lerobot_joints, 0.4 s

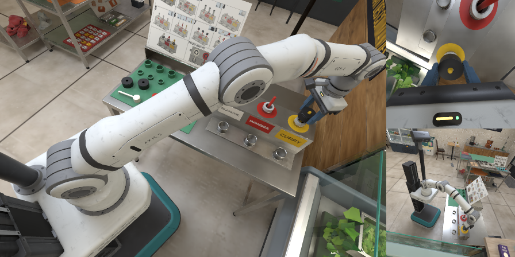R joints 24 54 49 0 77 -166, 712 -295 190, 0 -1 -100, 62 79 -1, 51. Torso joints 445. Base. Camera 124 -259 687, 41 32 -85, 72 -69 9
{"j1.pos": 24.2, "j2.pos": 54.1, "j3.pos": 48.8, "j4.pos": -0.4, "j5.pos": 77.0, "j6.pos": -166.1, "grip.pos": 46, "t1.pos": 445.4, "forward.pos": 0.0, "left.pos": 0.0, "turn_left.pos": 0.0}

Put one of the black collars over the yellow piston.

{"j1.pos": 24.2, "j2.pos": 55.1, "j3.pos": 51.2, "j4.pos": -0.4, "j5.pos": 73.6, "j6.pos": -166.1, "grip.pos": 38, "t1.pos": 445.4, "forward.pos": 0.0, "left.pos": 0.0, "turn_left.pos": 0.0}
